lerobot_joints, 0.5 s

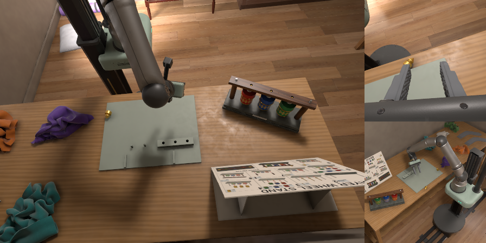R joints 73 35 3 98 22 87 -155, 254 -358 197, 18 68 -71, 97 -26 0, 42. Torso joints 511. Base. Camera 296 -855 833, -3 47 -88, 100 -6 -6
{"j1.pos": 73.3, "j2.pos": 34.8, "j3.pos": 2.8, "j4.pos": 97.9, "j5.pos": 22.1, "j6.pos": 86.7, "j7.pos": -154.8, "grip.pos": 38, "t1.pos": 510.7, "forward.pos": 0.0, "left.pos": 0.0, "turn_left.pos": 0.0}

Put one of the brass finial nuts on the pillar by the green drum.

{"j1.pos": 73.3, "j2.pos": 34.8, "j3.pos": 2.8, "j4.pos": 97.8, "j5.pos": 22.1, "j6.pos": 86.8, "j7.pos": -154.7, "grip.pos": 38, "t1.pos": 510.7, "forward.pos": -152.2, "left.pos": -0.1, "turn_left.pos": 0.1}
